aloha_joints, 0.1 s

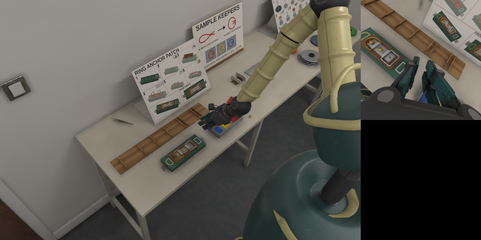R joints 141 30 7 136 1 26 -45, 632 -223 902, 58 26 -78, 39 -92 -1, 19. Torso joints 628. Camera 69 470 1943, 48 -45 -75, -69 -73 0
[2.465, 0.520, 0.114, 2.376, 0.014, 0.461, -0.794, 0.17, 0.628]

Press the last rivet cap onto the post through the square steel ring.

[2.493, 0.520, 0.056, 2.394, 0.104, 0.515, -0.768, 0.17, 0.628]
